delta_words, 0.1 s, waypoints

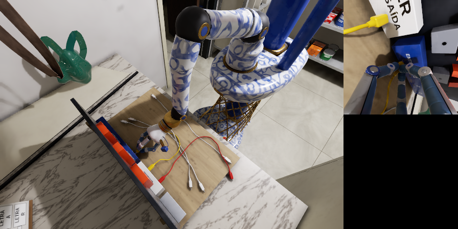R -183 706 252, -74 53 -42, -67 -63 39, 4, tips 0 -13 146, 3 2 141, -10 9 146. Base. Camera 772, -5 85 52, 100 6 0

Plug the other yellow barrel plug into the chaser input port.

R left 4 down 1 near 1 tipaway 0 close 4t500510495i495497497m513489491 B500500500
